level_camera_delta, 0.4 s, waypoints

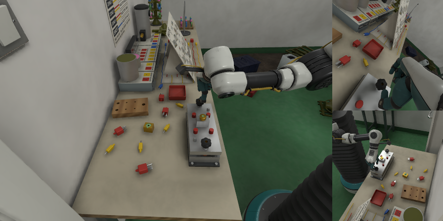R 119 429 558, -1 100 0, 0 0 100, 27, tips 17 17 107, 16 76 108, 6 43 74, -10 40 66, -22 39 60. Base. Camera 550, -3 67 74, 100 4 0

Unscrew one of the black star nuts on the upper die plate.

R500535498500537500490t500506499i501490500m500500499r500500500l500500500 B500500500
